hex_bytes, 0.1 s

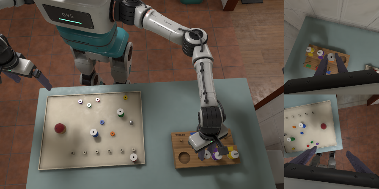R -443 787 378, 0 100 0, -97 0 25, 128. L 246 865 107, 16 94 -30, -88 0 -47, 31. Base. Camera 1030, 0 92 38, 100 0 0

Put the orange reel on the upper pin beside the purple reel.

8008008008008008000007FC806826800800800CB8800800800
